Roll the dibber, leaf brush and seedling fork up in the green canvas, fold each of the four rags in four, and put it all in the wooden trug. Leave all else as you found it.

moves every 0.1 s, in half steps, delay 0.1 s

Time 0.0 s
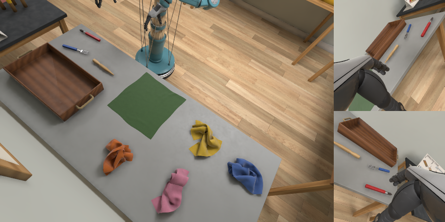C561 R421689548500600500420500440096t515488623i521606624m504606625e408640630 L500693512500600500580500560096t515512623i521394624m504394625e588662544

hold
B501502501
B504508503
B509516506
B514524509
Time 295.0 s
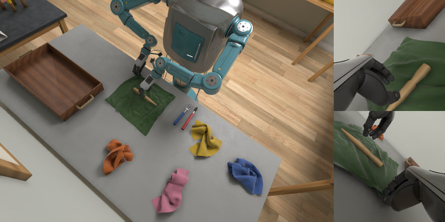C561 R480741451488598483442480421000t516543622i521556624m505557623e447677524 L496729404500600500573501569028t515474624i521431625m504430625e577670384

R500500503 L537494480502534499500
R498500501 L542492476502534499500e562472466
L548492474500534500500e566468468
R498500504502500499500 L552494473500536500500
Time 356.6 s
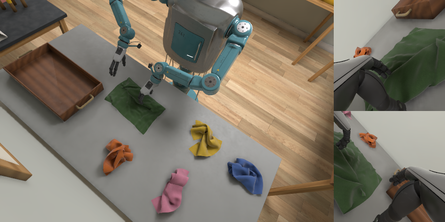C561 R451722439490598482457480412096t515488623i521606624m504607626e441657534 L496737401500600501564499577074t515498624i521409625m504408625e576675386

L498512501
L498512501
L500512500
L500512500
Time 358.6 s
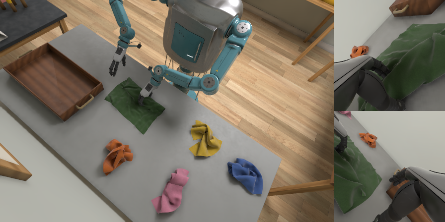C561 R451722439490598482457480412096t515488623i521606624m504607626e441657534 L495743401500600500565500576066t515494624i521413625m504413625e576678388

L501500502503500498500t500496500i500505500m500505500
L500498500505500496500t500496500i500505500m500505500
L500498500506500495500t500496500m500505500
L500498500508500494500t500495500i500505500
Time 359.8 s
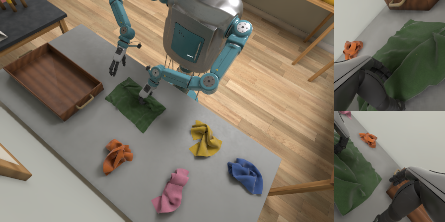C561 R451722439490598482457480412096t515488623i521606624m504607626e441657534 L496742401509599511564486576057t515495624i521421626m504424626e574676388

Lt501488500i500506499m500504499
hold
L500500500502500499500
hold
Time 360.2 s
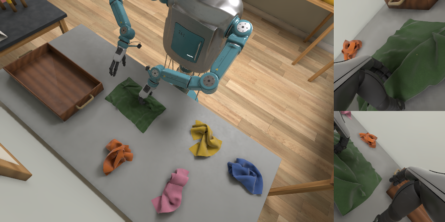C561 R451722439491598482457480412096t515488623i521606624m504607626e441657534 L496742401510599513564484575055t515493624i521421625m504424625e574675388

hold
hold
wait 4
R504500505t500510502i500491502m500495500 L504500505500500497500
R506500508t500516502i500485502m500489500 L507500510504500495500
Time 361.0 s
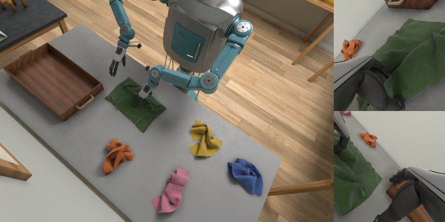C561 R451722439490598482457480412096t515488623i521606624m504607626e441657534 L496742401511599513563483575055t515493624i521421625m504424625e574675388

R508500511t500516501i500485501m500488500 L510498513506498495500
R510500513t500511500i500490500m500489500 L511498514506498495500
R510500513t500508500i500492500m500488500 L511496512505498494500t500489500
R508498514t500505500i500497500m500490500 L510496513507498492500
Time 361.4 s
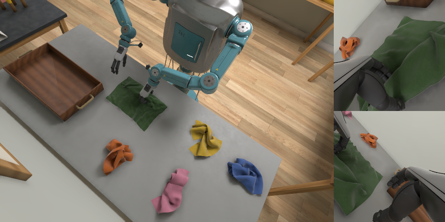C561 R453722441490598482457480412071t515505625i521589626m504593626e441657536 L498741404514598517562478575054t515492625i521421625m504424625e574675388

R508498511i500497500m500495500 L510496513508496494500
R508500511i500501500m500501500 L510496513510496493500t500493500i500505500
R510500510t500506500i500498500m500500499 L508498511510498490500t500493499
R512500509t500499500i500501500m500499500 L508498511512498489500i500505499m500503499
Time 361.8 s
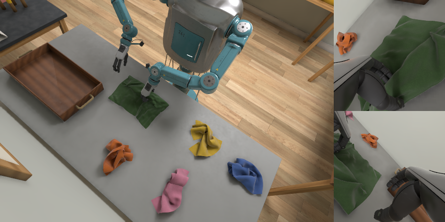C561 R455722443490598482457480412062t515509625i521586626m504587626e441656538 L500740407518595524559470575050t515490625i521423625m504426625e574675388

R510500507t500503500i500498500m500497500 L507496510514498489500t500493499m500504499
R512500506t500498499 L506496511514498489500t500493500i499506500m500504500
R514500505t500499500m500499500 L506496511514498489500t500494500i500505500m500504500
R514502505t500498500 L506496511514496489500t500493500i500506500m500504500
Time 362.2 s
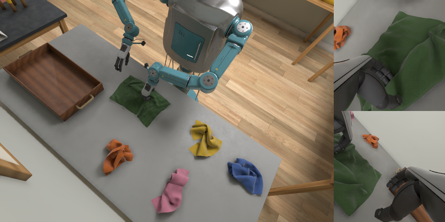C561 R457722445490598482457480412059t515511624i521585626m504584625e442656538 L502739410526591533555458572038t515482624i521428625m504430625e573675388

R512500503 L505496506513498490500t500499500i500497500m500495500
R507500502 Li500494501
L500500500502500499500
Li500498500
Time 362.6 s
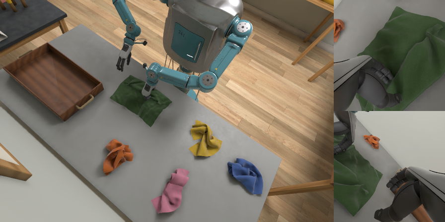C561 R459722446490598482457480412060t515509625i521584626m504584625e442657538 L503739411530587539552451570038t515480624i521426625m504427625e571675389

R500500500 L500500500500500500500
R498500497t500502500i500499500m500497500 L499498498t500503500i500498499m500498500
R491500484t500504500i500497500m500496500 L493484490i500498500
R483500470 L487470480498500501500t500503500i500497500m500497500
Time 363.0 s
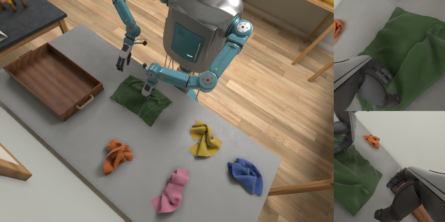C561 R459722445491598482457480412059t515510625i521584626m504583625e442657538 L502738411530587539552451570042t515481624i521424625m504425625e571675389

R481500454503504498500t500501500i500500499m500499500 L486464468492500506500t500505500i500496500m500496500
R482502443506508495500t500505500i500498500m500498500 L489464458484500512500
R492504429509510496500t500501500i500499500m500499500 L498464444478500517500
R502508419511510494500t500505500i500496500m500498500 L510468433474498519500
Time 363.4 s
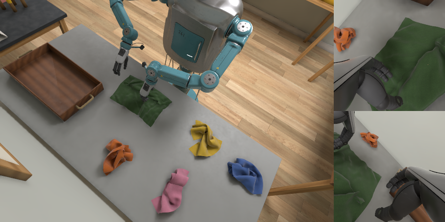C561 R455722435492599485454483413052t515514625i521582626m504580625e440659530 L500731403525591532554459573050t515486624i521420625m504421625e572671387

R505510414510510493500t500499500i500499500m500501500e500518397 L515476426474498519500
R502512413508512494500m500501500e506512401 L515486424476500518500
R497514420508510494500m500501500 L514496425478500517500
R494518425509508496500t500498500 L512502426481500514500
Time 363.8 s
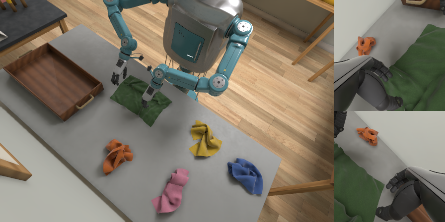C561 R456725418496600493446492416051t515515625i521580626m504580625e440663510 L502727387512598515558481579052t515487624i521420625m504420625e581668381

R491520432508506497500 L511508432484500512500e534496485
R493518438505506496500 L508512434486500511500e529498488
R493518448503506498500 L507514442487500510500e525502494
R493516458503504498500 L507516452489500508500
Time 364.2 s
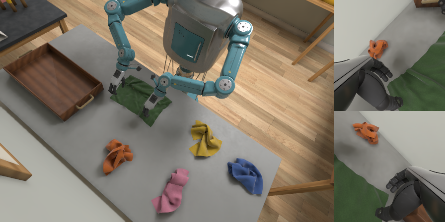C561 R455729404499600499442499418052t515513625i521580626m504580625e444665494 L504729373503600504559495581052t515487624i521420625m504420625e588667377

R495510476 L507512472
L503506490
R500500500
hold
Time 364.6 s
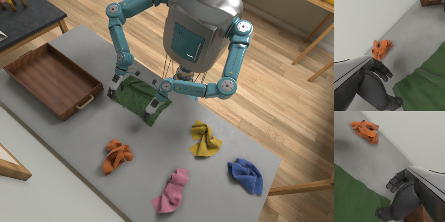C561 R454730400500600500441500419052t515513625i521580626m504580625e447666489 L505731367500600500559500581052t515487624i521420625m504420625e591668377

hold
R500514503 L501514502
R495528506500498500500 L501528502
R493540508500496500500 L501540504
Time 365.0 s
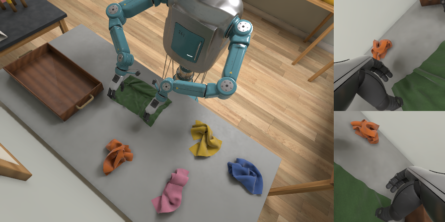C561 R454732400500600500441500419052t515513625i521580626m504580625e447667489 L505732368500600500559500581052t515487624i521420625m504420625e591669377

R492544509500494500500 L500542503
R494542509 L502542503498500501500
R495534506500496500500 L501534502
R498520504 L501520502
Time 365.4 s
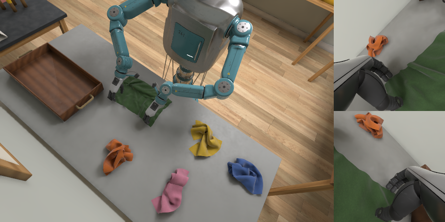C561 R452741402500600500444500417052t515513625i521580626m504580625e448670490 L505741368500600500559500581052t515487624i521420625m504420625e590673380

R498508501
hold
R500500500
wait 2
R500502500 L500504500
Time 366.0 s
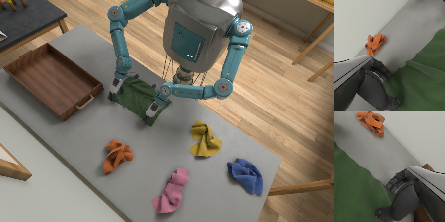C561 R452743402500600500445500417052t515513625i521580626m504580625e448672491 L505742368500600499559501581052t515487624i521420625m504420625e590675380

R500506500 L500506500
R500508500 L501508502
R500508500 L500508500
R501510502 L500510500
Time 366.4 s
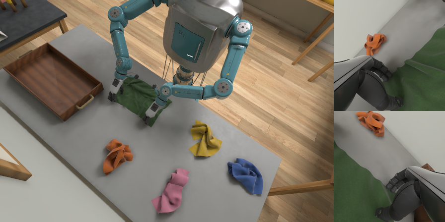C561 R452743402500600500445500417052t515513625i521580626m504580625e449672491 L505743369500600499559501581051t515487624i521420625m504420625e590675381

L500512500
R500508500 Lm500499501
Rt500503500i500498500m500498500 L502510499t501497501i500502501m500502501
Rt500505500i500497500 Lt501494500i500503500m500501500
Rt501511499i500493499m500497500 Lt501488500i500506500m500503500
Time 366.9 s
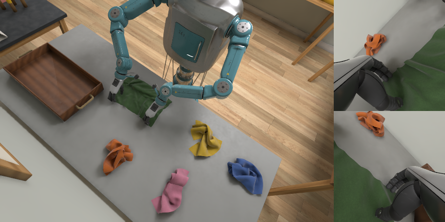C561 R452743402500600500445500417051t515513625i521579626m504579625e449672490 L505743368500600499559501581051t514487624i521421625m504421625e590675381

Rt501516497i500490498m500495499 L502510499t502483498i500509499m500504499
R500508503500500500500t501515497i500490498m500495499 L502508499500498500500t502484498i500508499m500505499
Rt501512498i500492499m500494499 Lt502486498i500508499m500505500
R498508501t500505500i500496500m500496500 Lt501493499m500505500
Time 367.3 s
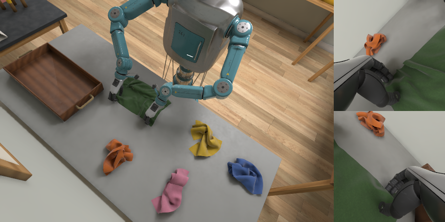C561 R452744402500600499445499417029t516528622i521569624m504574624e449672491 L505744368499600500559501581030t516472623i521429624m504425624e590675381

Rt500500501i500499501m500497501 L503508500t500499500i500503500
R501508502t499497501m500498501 Lt499502501
Rt499496501 Lt499504501m500502501
L503510500i500499501m500501501
Rt499496501i500502501m500499501 Lt499504501
L503510500
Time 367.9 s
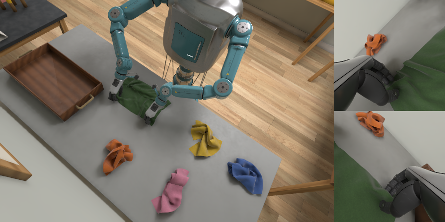C561 R452743402500600499445499417024t516529623i521566624m504570624e449672491 L505744368499600499559501581023t516470623i521433625m504430625e590676381

Rt500496502i500503501m500500501 Lt499504501i500498500
Rt500495501i500504500m500502500 Lt499506501i500497500m500499500
Rt500494501i500505500 Lt499508501i500496501m500498501
Rt500493501m500503501 Li500496501
Rt500492501i500504501 L503510500t499509501i500496501m500497501
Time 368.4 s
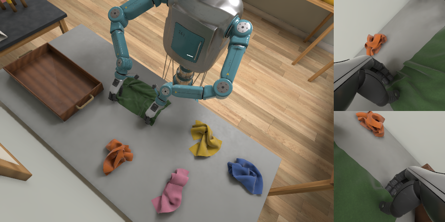C561 R452743402500600499445499417028t515528623i521570625m504571624e449672491 L505744368499600499559501581027t515472623i521431625m504430625e590676381

Rt500496501i500500501m500499501 Lt500503501i500499501m500501501
R500510503t500501500i500499500m500500501 L502510499t500497500i500502500m500501500
R500510503t500508499i500495499m500498500 Lt501490499i500506499m500503499
Rt501514497i500492498m500496499 Lt501486497i500508498m500504499
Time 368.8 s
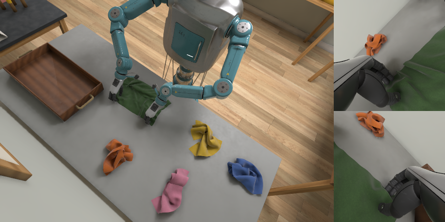C561 R452743402500600499445499417031t515525624i521571625m504570625e449672491 L505743368499600499559501581030t515475624i521431625m504430625e590675381

Rt501513497i500492498 L502508499
Rt501510498i500494499m500496499 Lt501489498i500505499m500504500
Li500504500m500503500
Rt500504499i500497500m500498500 L503508500t500496499m500503500
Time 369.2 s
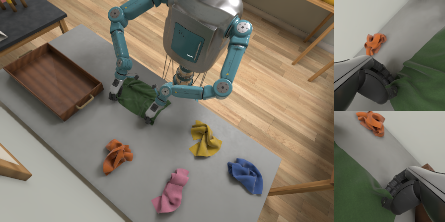C561 R452744402500600499445499417010t516539621i521562623m504566623e449673491 L504744368499600499559501581010t516462621i521439623m504435624e590676381

Ri500497500m500498501 Lt500496499i500504499m500503500
R500508503t500503500m500498501 Lm500503500
R500510503t500502500i500498500m500498501
Rt500503500i500498500m500498500 L503508500t500499500i500501500
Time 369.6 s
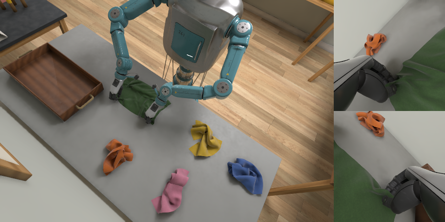C561 R452744402500600499445499417004t516542621i521559623m504563623e449673491 L505744368499600499559501581002t516458621i521443623m504439623e590676381

Rt500501500 L503510500t500502501i500500501m500500501
Rt499498501i500500501m500500501 Lt500504502i500498502m500499502
Rt499499501m500499501 Lt500503501i500499501m500499501
Rt500503499i500497499m500498500 Lt500496499i500502500m500501500
Rt500505499i500496499m500497500 Lt500493498i500504499m500502500
Rt501505498 L503510500
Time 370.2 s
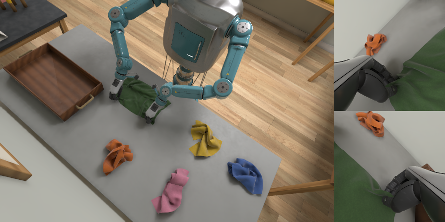C561 R452744402500600499445499417002t516542622i521558624m504560624e449673491 L505744368499600499559501581004t516460622i521443623m504440624e590676381

Lm500502500
Rt500505498i500496499m500499500 Lt501495498i500504499
hold
Lm500501500
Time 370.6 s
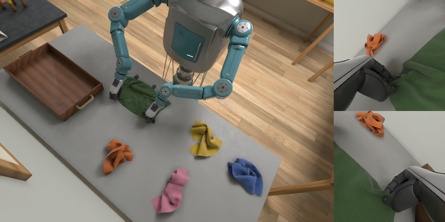C561 R452744402500600499445499417000t516543621i521557623m504558623e449673491 L505744368499600499559501581000t516458621i521444623m504442623e590676381

Rm500499500
hold
Lt500495499
hold
Li499505499m500501500
Lt501494498
Lm500502500
L503512500t501493498
Li500506499
Li500506498
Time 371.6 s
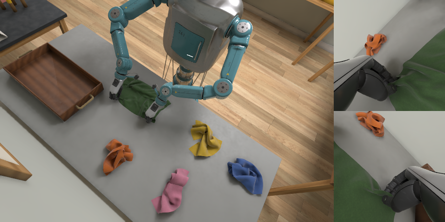C561 R452744402500600499445499417000t516543621i521557624m504558623e449673491 L504744368499600499559501581000t516458622i520444624m504444624e590676381

R502506503 L503508500t501492497m500502499
R505496506 L506500501502500496500i500507498
R504486509504502499500 L507490502
R503478508t501506498 L507478502m500502500
R504472509 L506470505500502500500
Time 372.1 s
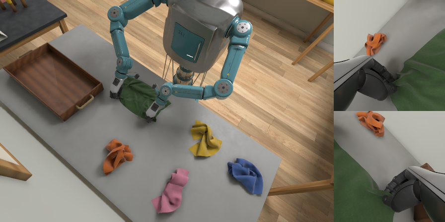C561 R452742403500600501444500417000t516543621i521557624m504558624e448672491 L505742369500600500559500581000t516458622i521444625m504445623e591675380

R507470512498500501500m500499500 L509470508498502501500
R508468514497500502500i500495499 L511470512497500502500t501491497
R509466516497500502500 L512468513497500502500
R510466517495500504500 L515466516497500502500
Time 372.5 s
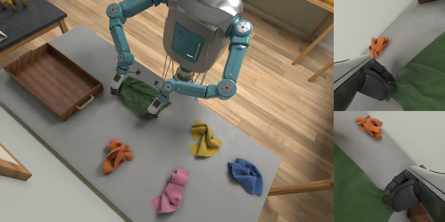C561 R454735406499600499444499417000t516544621i521557624m504557624e446670494 L507736371499600498559502581000t516458622i521444625m504446624e593673379

R513468520495500504500i499495498m500498500 L516466518495500504500i499508497m500502499
R515468524495500504500t500506498 L518466521494500502500e513486490
R516468525495500504500 L520468523494500502500
R519468526495500504500t501507498e490486523 L520468527495500504500m500501500
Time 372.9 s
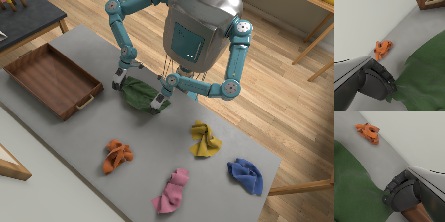C561 R457728410496600495444494417000t516543622i521557624m504557624e444668499 L511728375497600495559506580000t515457623i521444625m504446623e597671377

R520470530495500504500i500494498e490486523 L522470529495500504500
R523472530495500504500 L522474529495500504500
R521480532495500504500 L524480529495500504500t501491497
R520486530495500504500m500498499 L524486529495500504500
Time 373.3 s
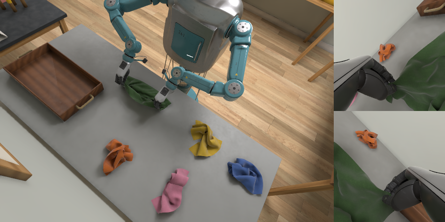C561 R461722416493599491444489418000t516544622i521557624m504557624e442666504 L515722380494599491559511580000t515457622i520444625m504446624e600670376

R521492532494500502500 L523492530495500504500
R520494530495500504500 L522496529495500504500i500509497
R520496530497500502500 L523496528e507502502
R520498527497500502500 L522496526497500502500e506502501
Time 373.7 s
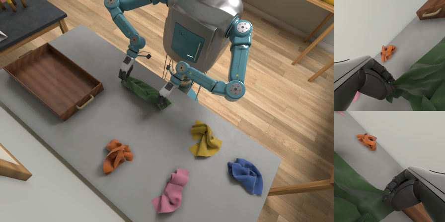C561 R465720422491599487445484418000t516544622i521557624m504556624e442666509 L520721386491599487559516580000t516457623i521444625m504446624e603671376

R518498527497500502500 L521498524495500504500m500502499e504504502
R516500525497500502500 L518500524t501490496
R515500524497500502500 L516500521496500501500
R512500516 L512500516
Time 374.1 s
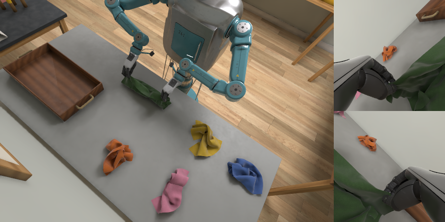C561 R468720428489598485445481419000t516544622i521557624m504556624e442667512 L524720391489598485558519579000t516457623i521444625m504447624e604672376

R506500508 L506500508
hold
hold
hold
R504502505 L505502506
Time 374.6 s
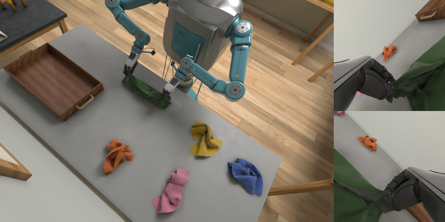C561 R470720429489598484445481419000t516544622i521557624m504556624e442668514 L525720393489598484558520579000t516457623i521444625m504447624e604673377

R508506511498500501500 L510504510
R512508519 L514508515500500503500
R513510520498500501500 L515508516
R514512522498500501500 L516512521498500501500
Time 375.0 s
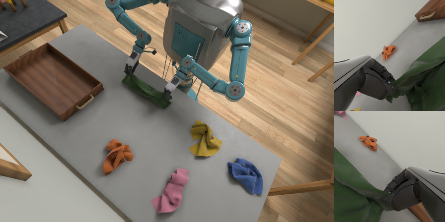C561 R471721432488598483445480419000t516544622i521557624m504556624e442669515 L527721395488598483558521579000t516457623i521444625m504447624e605674377

R514514522498500501500e503504510 L516514521498498501500
R514516522498500501500e503504510 L516516521
R514518522498500501500e506510511 L516518521498500501500
R516520521e506514511 L516520521
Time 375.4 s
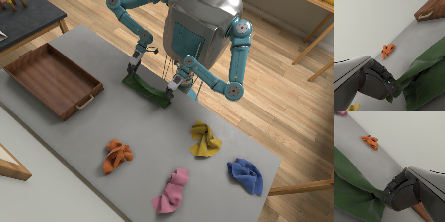C561 R474724437487598482445478419000t516544622i521557624m504556624e443670517 L530724399487598483557522579000t516457623i521444625m504447624e606677379

R514522519498500501500e506514508 L516522521
R514526519 L514524519
R514526519 L513526518
R513528518 L512528516
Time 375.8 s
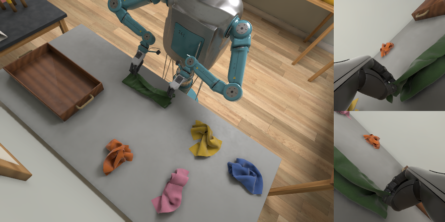C561 R477729441487597481446477419000t516544622i521557624m504556624e444673519 L533729404487597482557522579000t516457623i521444625m504447624e607680381

R511528514 L511528514
R511528514 L511528514e502512506
R510526513502500499500 L510526513e502510506
R508524511 L508524511e502510506
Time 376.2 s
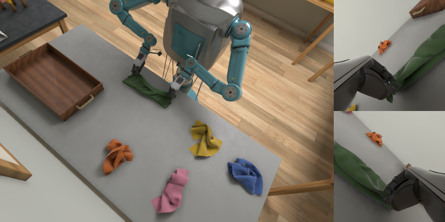C561 R480734444487597481446477419000t516544622i521557624m504556624e446676521 L536734407487597482557522579000t516457623i521444625m504447624e607684383

R507522510 L508522511502500499500
R506520508502500499500 L506520508
R505516506 L505516506502500499500
R504510505 L504510505
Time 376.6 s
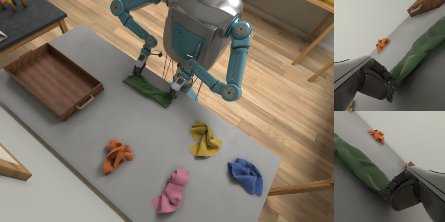C561 R481739446488598482445478419000t516544622i521557624m504556624e447678522 L537739408487598482557522579000t516457623i521444625m504447624e608686384

hold
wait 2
R502502503502502499500 L501502502502500499500
R505504506505502496500 L502504503503500498500
R507506510506502495500 L506506505505500496500
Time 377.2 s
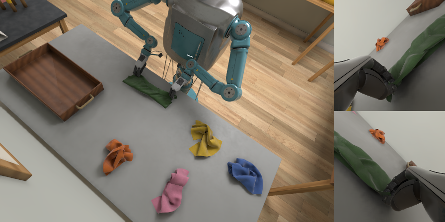C561 R481740446488598483445479419000t516544622i521557624m504556624e447679522 L537740409488598483558521579000t516457623i521444625m504447624e608687385

R507506512506504495500 L508506507506500495500
R508506514506504495500 L509506508506500495500
R509508516506504495500 L509508508506500495500
R509508516506502495500 L509508508506500495500
